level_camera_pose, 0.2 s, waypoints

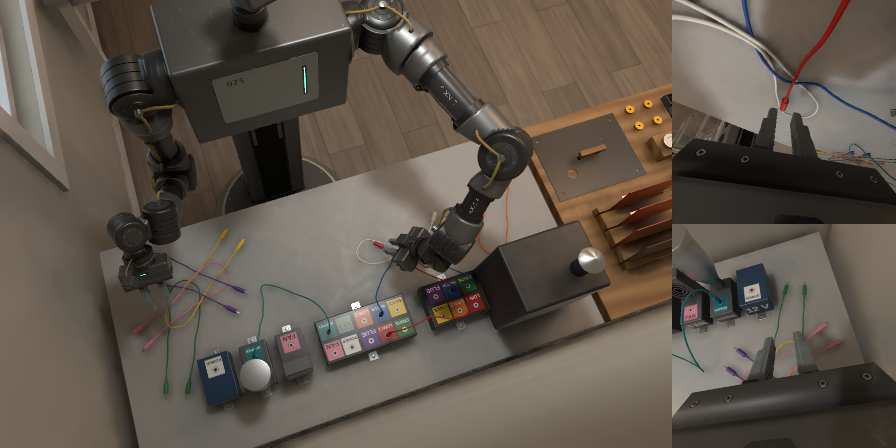R -388 1326 259, 21 76 -61, -95 0 -31, 26. L 180 1436 439, -48 82 32, -55 0 -83, 20. Base. Camera 1489, 2 94 33, 100 -2 0
R403832315521576439405500469026 L545859360452582532445500417020 B500500500

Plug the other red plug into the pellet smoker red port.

R403831315 L539866363452582532445500417020
